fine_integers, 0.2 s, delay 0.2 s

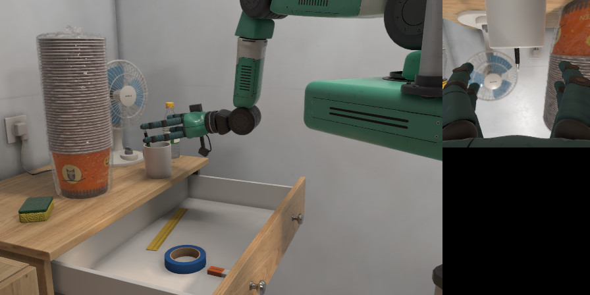R 712 212 273, 76 63 -16, -64 77 0, 126, tips 19 -74 147, 18 74 147, -18 74 147, -18 -74 147. Camera -362 634 496, 84 -49 -24, -50 -87 0
71166,21169,27284,-5964,16554,5057,12610,1867,-7417,14674,1842,7367,14685,-1842,7401,14678,-1842,-7381,14652

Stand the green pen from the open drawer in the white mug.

64677,15755,31863,-5977,16481,5156,12610,1860,-7334,14679,1842,7358,14691,-1842,7392,14684,-1842,-7372,14659
